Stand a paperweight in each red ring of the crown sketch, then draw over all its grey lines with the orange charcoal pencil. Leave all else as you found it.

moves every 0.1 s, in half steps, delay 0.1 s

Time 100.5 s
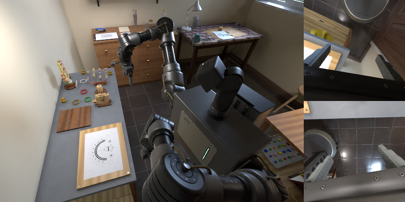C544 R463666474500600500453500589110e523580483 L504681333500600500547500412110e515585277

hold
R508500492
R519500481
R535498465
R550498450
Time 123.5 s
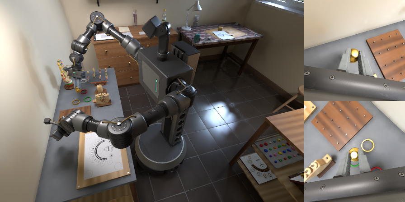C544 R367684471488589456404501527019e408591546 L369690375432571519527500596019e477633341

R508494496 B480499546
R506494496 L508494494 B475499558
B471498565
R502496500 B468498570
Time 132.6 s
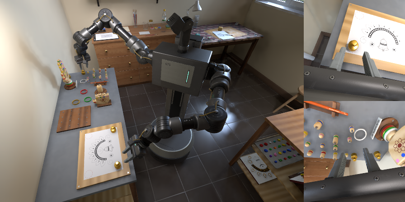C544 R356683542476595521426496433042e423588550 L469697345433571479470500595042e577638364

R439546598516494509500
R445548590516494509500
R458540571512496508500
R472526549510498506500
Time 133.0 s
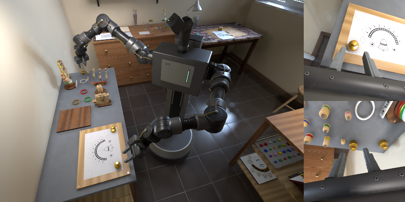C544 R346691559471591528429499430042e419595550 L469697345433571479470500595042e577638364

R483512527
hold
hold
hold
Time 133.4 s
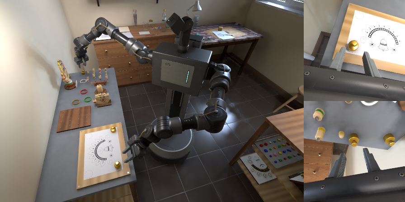C544 R342695565469589532429501429042e416599549 L469697345433571479470500595042e577638364

R496514506500500502497
R488532512
R483550519500500500495
R479558521
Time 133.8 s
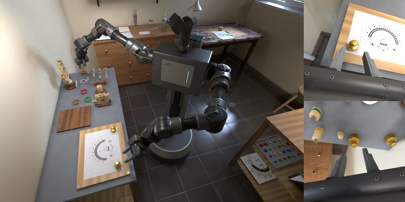C544 R341699567468589532429500429036e416602549 L469697345433571479470500595042e577638364

R481558521
R483550519
R488536514
R492526510
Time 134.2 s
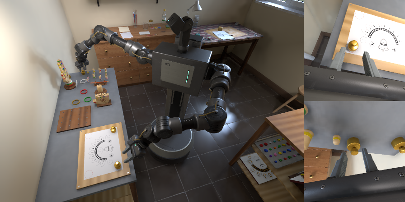C544 R337710571469589532429500429036e411611548 L469697345433571479470500595042e577638364

R496514506
hold
hold
hold
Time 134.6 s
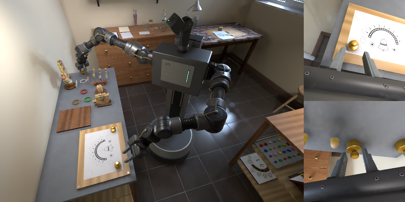C544 R336713572468589532429500429036e410615548 L469697345433571479470500595042e577638364

R500498500500498502464
hold
R500498500500500500500
hold
hold
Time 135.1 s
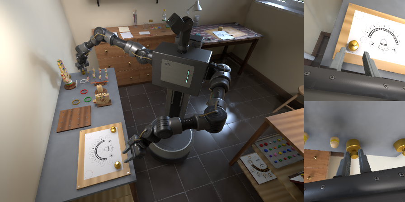C544 R336712572468589532430500429019e410615548 L469697345433571479470500595042e577638364

hold
R502488500
R502468500
R500440500
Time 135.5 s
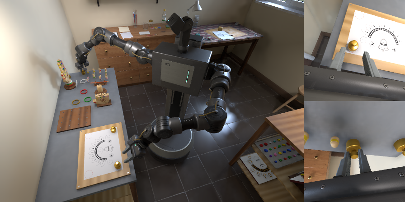C544 R336710572468589532430500429019e411613548 L469697345433571479470500595042e577638364

R502414498
R504404492500498500500
R509406476500492498500
R518422451500484492500
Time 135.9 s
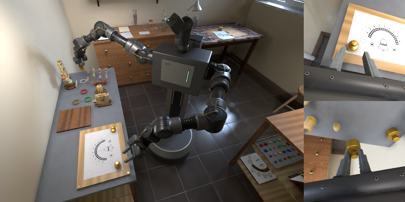C544 R336696571468589531430500428019e414605548 L469697345433571479470500595042e577638364

R528438425500472488500
R535454405499464484500
R540464395497462484500
R542472391497460484500
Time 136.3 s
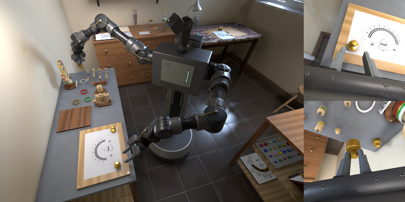C544 R343684553470592524448506415019e419590545 L469697345433571479470500595042e577638364

R542480389498460486500
R542486387496460488500
R542494385496458490500
R540496387496458492500
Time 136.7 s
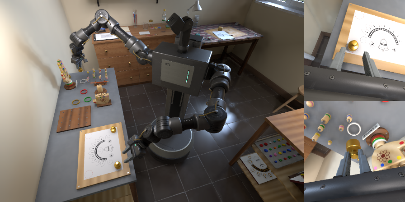C544 R351681531473595515474507404019e421584541 L469697345433571479470500595042e577638364

R542500387496458492500
R542500387496460490500
R544500384494458490500
R544500384494458490500
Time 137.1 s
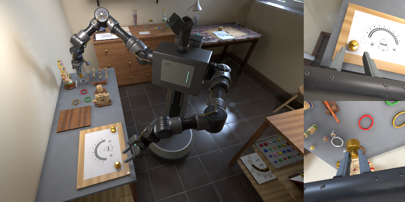C544 R358681512475597506499506400019e421582538 L469697345433571479470500595042e577638364

R544498384496458492500
R544498386496460492500e488492454
R544498386496458492500e488492450
R542498387494458494500e488496452
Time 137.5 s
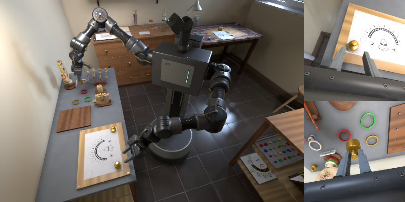C544 R366681489480598497527503404019e419580531 L469697345433571479470500595042e577638364

R542498387492458498500e490498454
R542498387490460500500
R542496387490460502500
R542496389490460502500
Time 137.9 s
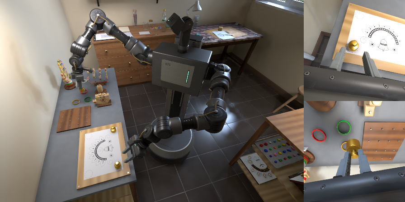C544 R376681464484598486556497417019e417580519 L469697345433571479470500595042e577638364

R542496389490458502500
R542498387490458502500
R542498387490460502500
R542498389490460504500
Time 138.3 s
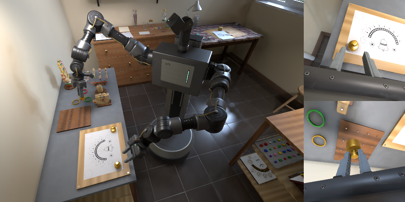C544 R383681445487597477574494433019e415580510 L469697345433571479470500595042e577638364

R542498389490460504500
R540502391490460504500
R540510393490460502500e492524434
R538518395490460504500e490532434
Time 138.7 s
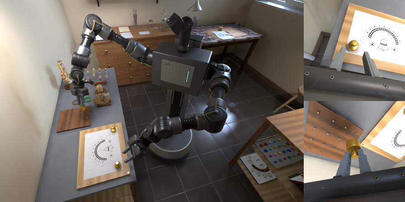C544 R392682420493594468591493460019e415582493 L469697345433571479470500595042e577638364

R537528399488462508500e486542438
R537536403486462510500e486546438
R537544405486462510500e490548434
R531550415488466510500
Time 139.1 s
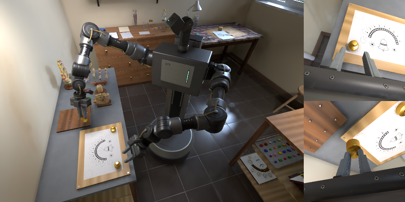C544 R399688402497592461598496482019e413588484 L469697345433571479470500595042e577638364

R526560429490472508500
R516562451492482506500
R507556476
R500538494498498500500
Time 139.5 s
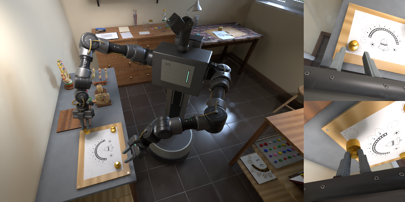C544 R404702389500589455600500500019e412599469 L469697344433571479470500595042e577638364

hold
hold
R500498502
hold
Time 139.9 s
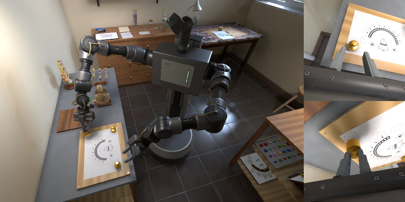C544 R403704389500589455600499500019e412601469 L469697345433571479470500595042e577638364

R500500502
R498510502
R498522502
R498526502
R500520500
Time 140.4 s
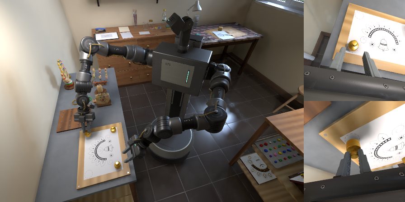C544 R403707389500589455600500500019e411603468 L469697345433571479470500595042e577638364

R500512500
R502506500498500502523
hold
R500502502500500500500
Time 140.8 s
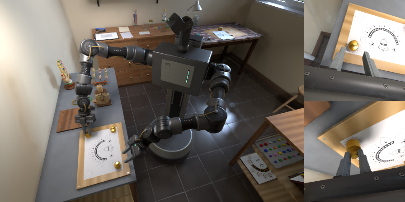C544 R403709389500589455600500500020e411604467 L469697345433571479470500595042e577638364

hold
hold
hold
hold
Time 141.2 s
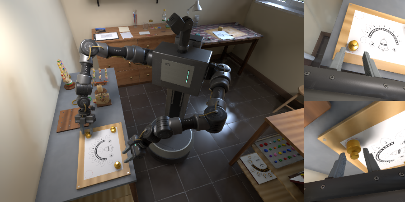C544 R403710390500589455600500500042e411605467 L469697345433571479470500595042e577638364

R500480510
R499460522
R493438540500504500500
R484426557502508500500
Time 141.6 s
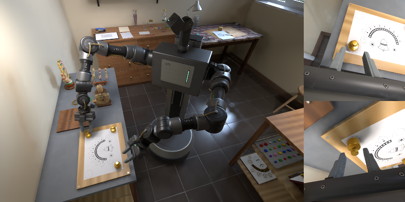C544 R402703393500589455600500499042e410600473 L469697344433571479470500595042e577638364

R472420571504516502500
R461422583506522502500
R457426593506526502500
R457434599506526502500
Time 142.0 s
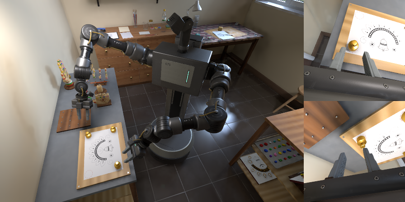C544 R396688409493590457599501486042e411589490 L469697344433571479470500595042e577638364

R462446607504526504500
R464458613504528504500
R470472619502528504500
R476484623502528504500
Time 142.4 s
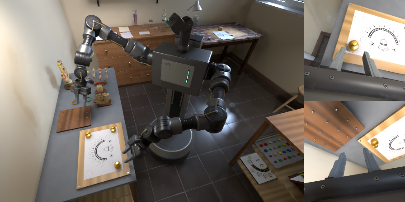C544 R389679427485591460596503471042e412585506 L469697345433571479470500595042e577638364

R482496627502526504500
R484500627502526504500
R484502629502526504500
R484500629502526504500
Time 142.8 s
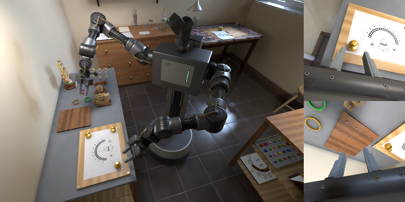C544 R385678455475590465588506452042e415588534 L469697345433571479470500595042e577638364

R484500627502526504500e549490590
R482500627502526506500e557480582
R478500627502528506500
R472498627500528506500
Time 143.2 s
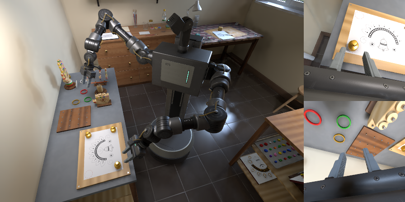C544 R382678479466589470578509438042e425586551 L469697344433571479470500595042e577638364

R466498623498526504500
R458498621496524506500
R452500618496524508500
R448500616494524508500
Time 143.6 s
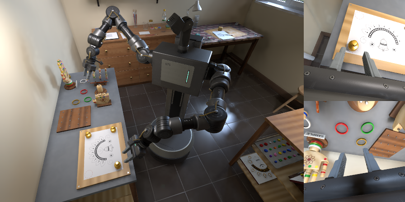C544 R375678500459587474567510427042e434585561 L469697345433571479470500595042e577638364

R446498614494524508500
R444496614494524508500
R444498614494526508500
R444500612494526508500
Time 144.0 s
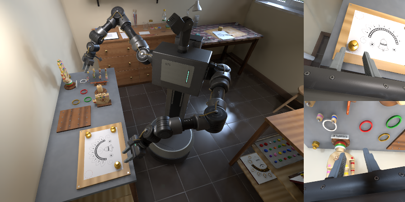C544 R365678523450584478554510416042e442588570 L469697345433571479470500595042e577638364

R438504610494526508500
R431510602494526508500
R421522591492526510500
R410534575492526510500
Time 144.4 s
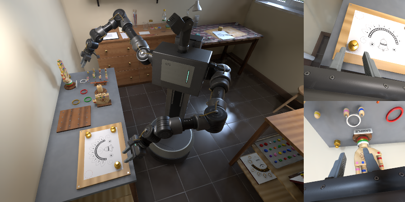C544 R350680546441579484536508407042e443595576 L469697345433571479470500595042e577638364

R404548557490526510500
R399558539490526512500
R401562521490524512500
R406560509492520510500
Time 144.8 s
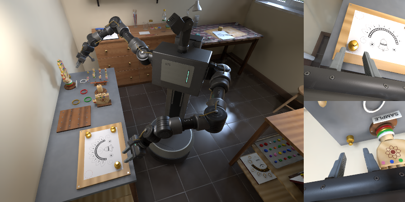C544 R331691556434574489519503402042e432609573 L469697345433571479470500595042e577638364

R426548502492516508500
R450534500494510506500
R474516499498506504500
hold
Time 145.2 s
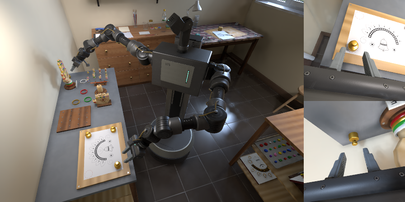C544 R320698556430571492512500401042e425618569 L469697345433571479470500595042e577638364

hold
hold
hold
hold
R488512498500500500497
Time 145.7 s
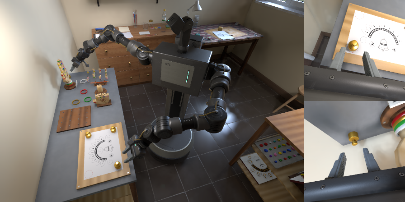C544 R319698556430571492511500401042e423619568 L469697345433571479470500595042e577638364

R476526497500500500494
R462542493
R454550496
R454546496
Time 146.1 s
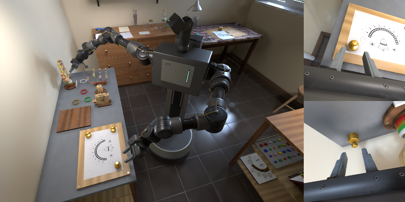C544 R315702556430571492511500401036e419623564 L469697345433571479470500595042e577638364

R460538495
R470528497
R478522497
hold
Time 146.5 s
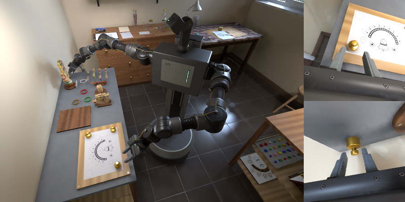C544 R306711555430571492511500401036e411633554 L469697345433571479470500595042e577638364

hold
hold
hold
R500500500
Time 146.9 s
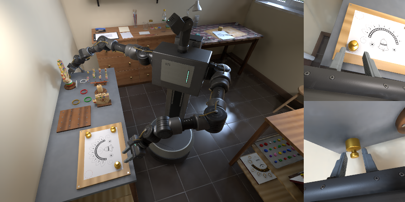C544 R306712555430571492511500401036e411634553 L469697345433571479470500595042e577638364

R500500500500500500464
hold
hold
hold
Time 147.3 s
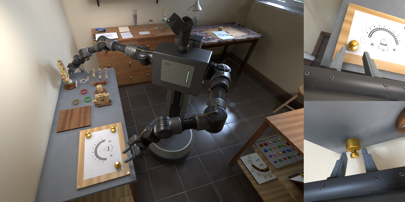C544 R305712555430571492511500401026e411634553 L469697345433571479470500595042e577638364

R500500500
hold
R500496500
R500480500
R500456500
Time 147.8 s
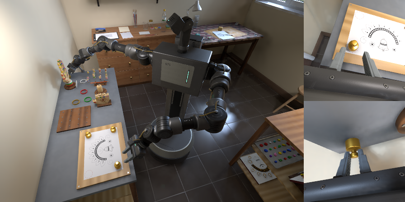C544 R305712555430571493511500401019e411633554 L469697345433571479470500595042e577638364

R502428500
R506408500
R520406495e533452541
R540416491
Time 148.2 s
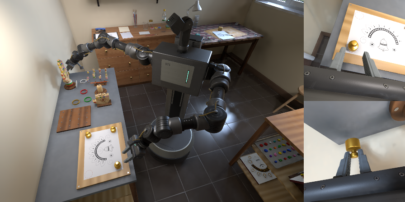C544 R306698555430571493511500401019e415625559 L469697345433571479470500595042e577638364

R571440482
R599462477
R615478472
R619484472498500500500
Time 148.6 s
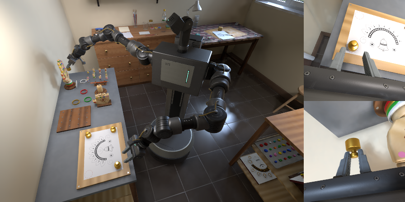C544 R321688551430571493511501401019e428614572 L469697345433571479470500595042e577638364

R619488470
R619490472e572470546
R613490472
R605488474
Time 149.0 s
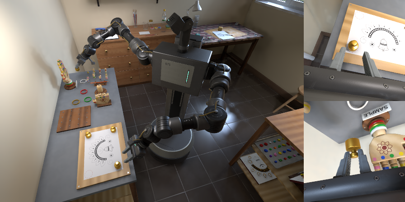C544 R344685545430571493511501401019e442607581 L469697345433571479470500595042e577638364

R583492479
R560494486
R530500493
R512502496
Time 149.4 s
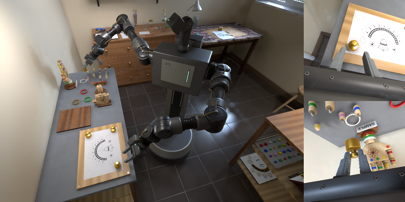C544 R358683542430571493511500401019e449603583 L469697345433571479470500595042e577638364

hold
hold
hold
B500500504
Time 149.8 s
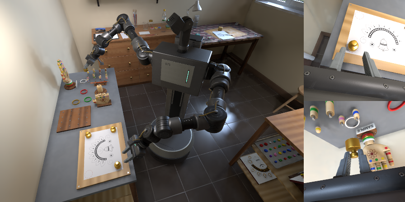C544 R359684542430571492511500401019e449603583 L469697345433571479470500595042e577638364

B500500517
B500500535
R502496496 L506500496 B500500552
R502494492 B500500561
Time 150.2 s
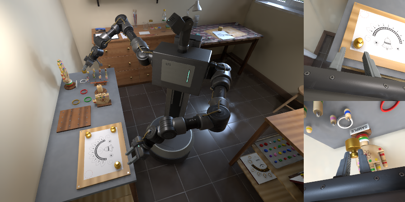C544 R356684528431571487518500402019e441603573 L479697339435571474463500593042e589638366

B500500563
B500500559
B500500551
B500500536
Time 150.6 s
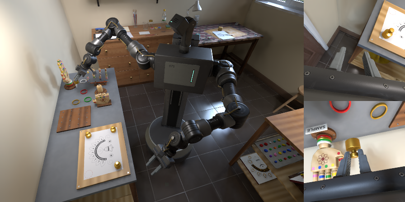C544 R353683493434571476534500406019e431603555 L507697327439571464449500586042e607638371

R502498504 B500500518
L498500502
R500500508
hold
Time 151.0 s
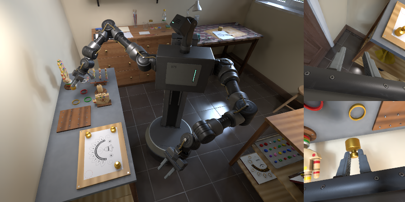C544 R354683479435571472540500408019e427603546 L518697324442571460443500582042e616638375

L500500500
R502496498
hold
R500498500
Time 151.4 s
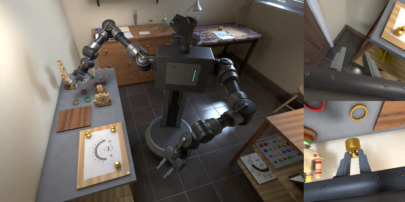C544 R354684480435571472540500408019e428603547 L518697324442571460443500582042e615638375

hold
hold
hold
R509500482500496500500
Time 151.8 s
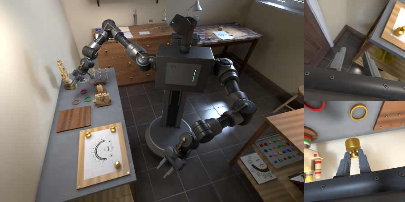C544 R354684480435571472540500408019e428603547 L517697325442571460443500582042e615638375

R519504461502492498500
R532508433502488498500
R541510411504484496500
R547510396504482496500
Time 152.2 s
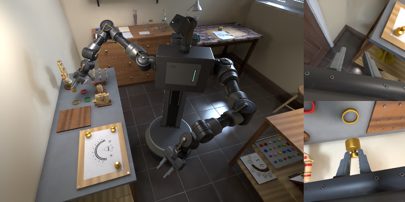C544 R358685471438572469545500411019e425603543 L517697325442571460443500582042e615638375

R548508392504480496500
R548506392502478496500
R548504390502478496500e454522438
R550504390502480496500
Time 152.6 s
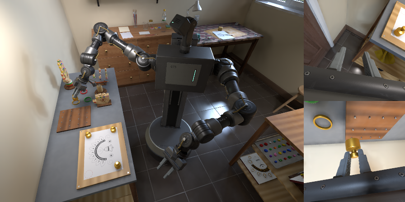C544 R368687447446575462558501419019e414605529 L518697325442571460443500582042e615638375

R550502388500478498500
R550502390500478498500
R550500390500478498500
R550500392500480498500
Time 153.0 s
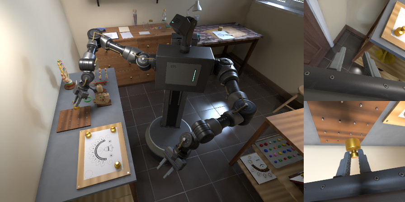C544 R378688425454576455570500428019e405611514 L518697325442571460443500582042e615638375

R550500390500480498500
R550498390500478498500
R550498390500478500500
R548498392498478500500
